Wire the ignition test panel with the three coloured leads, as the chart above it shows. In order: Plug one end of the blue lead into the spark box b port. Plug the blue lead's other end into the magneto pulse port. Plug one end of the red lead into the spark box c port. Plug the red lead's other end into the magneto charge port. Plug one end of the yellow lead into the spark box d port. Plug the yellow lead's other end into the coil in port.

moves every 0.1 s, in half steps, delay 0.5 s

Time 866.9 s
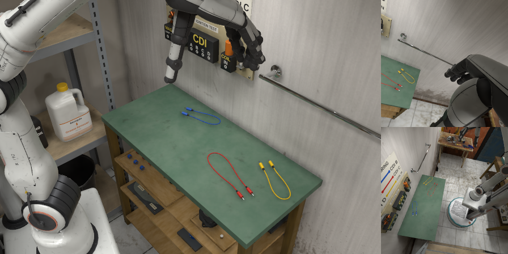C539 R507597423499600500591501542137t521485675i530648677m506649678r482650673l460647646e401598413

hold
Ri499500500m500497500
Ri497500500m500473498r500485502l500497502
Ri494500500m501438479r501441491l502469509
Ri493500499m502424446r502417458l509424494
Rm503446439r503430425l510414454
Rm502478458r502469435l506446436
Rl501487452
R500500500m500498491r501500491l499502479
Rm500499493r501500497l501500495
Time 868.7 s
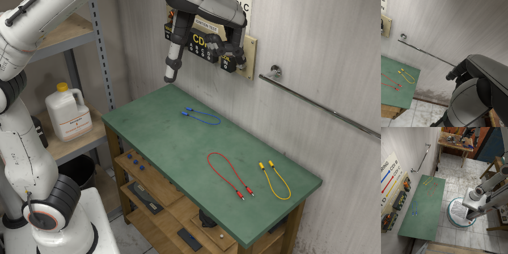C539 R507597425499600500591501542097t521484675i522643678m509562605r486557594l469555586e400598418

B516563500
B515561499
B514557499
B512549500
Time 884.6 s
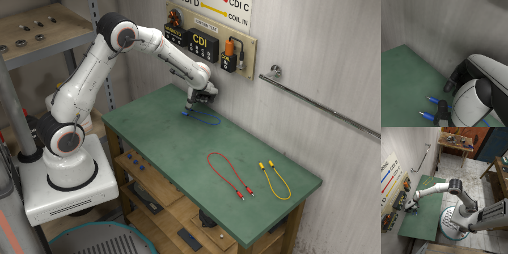C539 R497752605472595509549506587009t525544655i525588656m509561605r486557594l470555585e442622519

hold
hold
R486508505500498500500
R474520512
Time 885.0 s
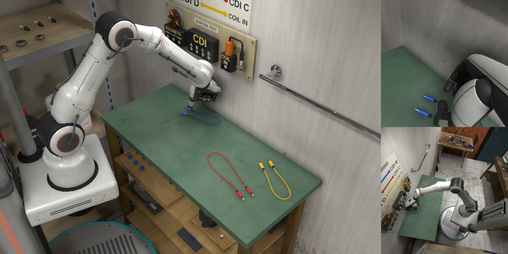C539 R498750603471595509549507587009t525544655i525589656m509561605r486557594l470555585e442621518

R473528515
R479526513
R488526508
R498524504
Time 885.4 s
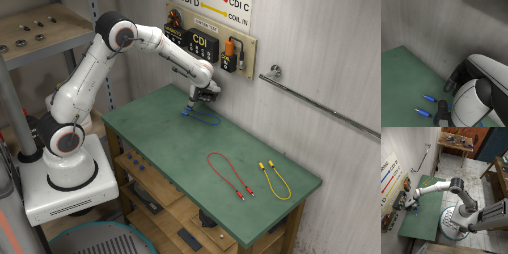C539 R497751604471595509549507587009t525544655i525589656m509561605r486557594l470555585e442621518

R503518503
R503512503
hold
R499500498
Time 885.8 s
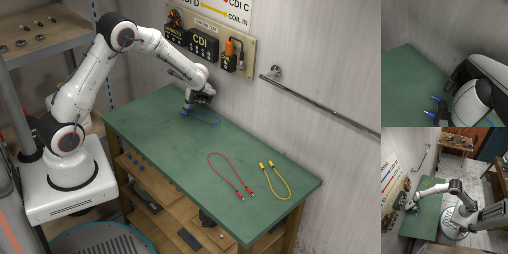C539 R493757607471595508548507587009t525544655i525589656m509561605r486557594l470555585e442623522

hold
R499498498
hold
R500500497
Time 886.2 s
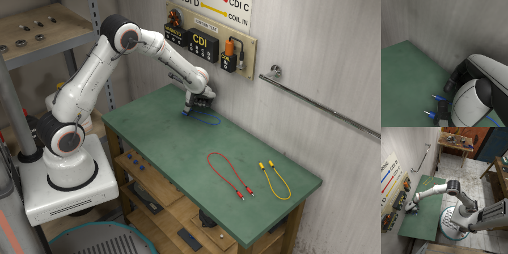C539 R494760608471595508548507587009t525544655i525589656m509561605r486557594l470555585e444626523

R500504497
R500506497
R499504498
R499504498
R499506498
R500506497
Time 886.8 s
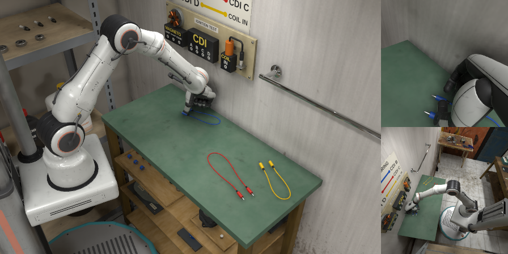C539 R493761608471595508548507587009t525544655i525589656m509561605r486557594l470555585e444626523

R499498498
R497496497t499500500
hold
hold
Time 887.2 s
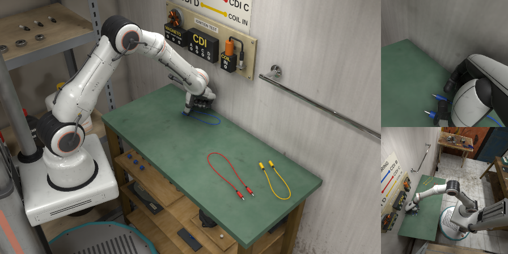C539 R493762608471595508549507587009t525545655i525589656m509561605r486557594l470555585e444627524

hold
hold
R500496497
R500494500
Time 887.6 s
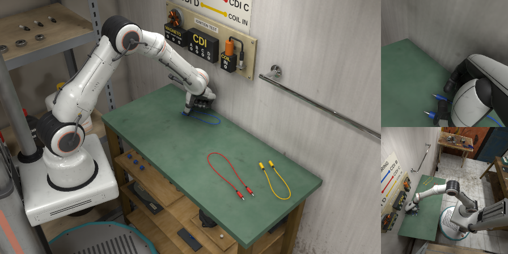C539 R493762608471595508548507587009t525545655i525589656m509561605r486557594l470555585e444626524

R500494500
hold
hold
Rt500502500i500497500
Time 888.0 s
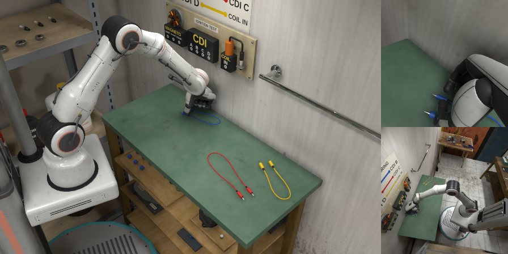C539 R493762608471595508549507587009t525545654i525589656m509561605r486557594l470555585e444626523

Rt500505500i501495500
hold
Ri501495500
Rt500502500i500495500
Rt500502500i500495500
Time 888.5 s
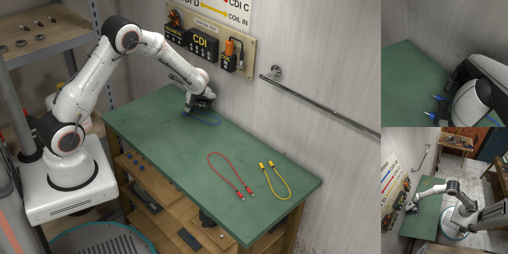C539 R494761608471595508549507587009t524545655i525588657m509561605r486557594l470555585e444626523

Rt500503500i500495500
Rt500504500i501495500
Rt500504500i501495500
Rt500500499i500498498
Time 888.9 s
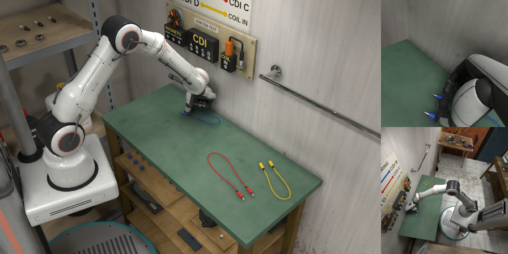C539 R494761608471595508549507587000t525550655i526581657m509561605r486557594l470555585e444626523

R499500498t500503498i500496497m500501497r500500497l500501498
R499502498t501504497m500499495r500500496l501501496
R500502497m500500495r500500496
Rt501506497i501495498m500500495r500500496l501501496
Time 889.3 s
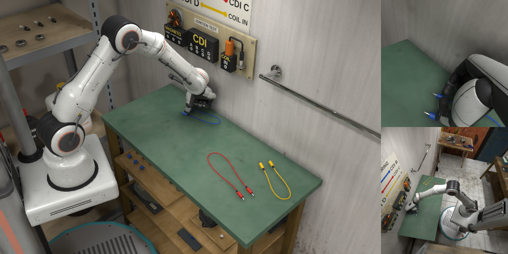C539 R494761608471595508549507587000t524552655i526579658m509561605r486557594l470555585e444626523

R500500497m500500495r500500496l501501496
R499502498t500505498m500500496r500500496
Rm500500496r500501496l500501497
R499502498m500500496r499501496l500501497
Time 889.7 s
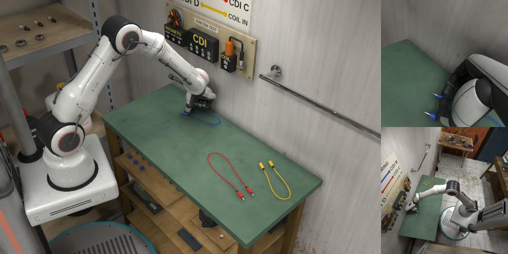C539 R494762608471595508548507587000t525552655i526578657m509561601r486557590l470556581e444627524

Rm500500496r499501496l500501497
Rm500501496r499501496l500501497
hold
hold
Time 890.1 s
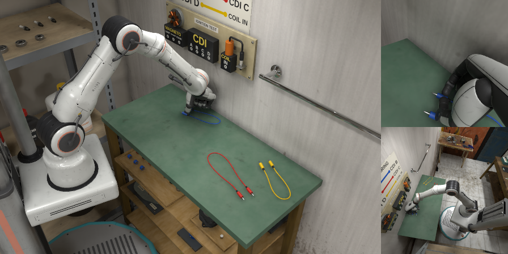C539 R494762608471595508549507587000t525552654i526577657m509562595r486558585l470557577e444627524

R497482497t501511495i502491495m500501501r500502501l500500501
R497466497t503520490i504483489m500500502r500501502
R496456495498504501500t504527485i505476484m500501501r500501501
R492460491494512502500m500501499r500501499l501500499
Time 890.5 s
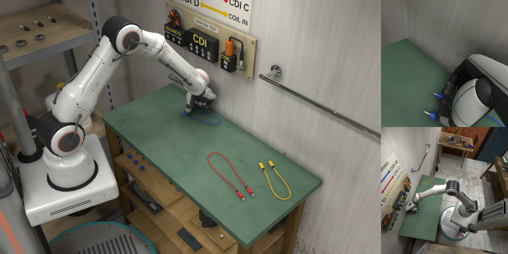C539 R494762608471595508549507587000t525552654i526577657m509562590r486559581l469559573e444627524

R488458486493520504500t504527484i506475483r500501498
R485454483492528507500
R483454480492532507500m500500499l500500499
R482454479491532508500
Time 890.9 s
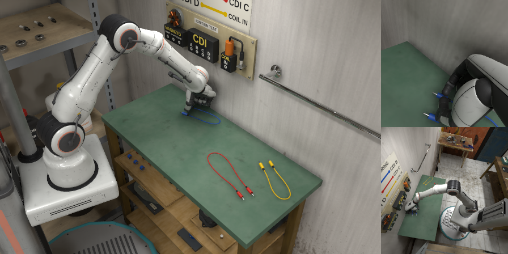C539 R493757608471595508550508586000t525553655i526577657m509563591r486560582l469559574e442624522

R482452479492532509500
R483454480494532508500
R483454480495532507500
R483454480495532507500
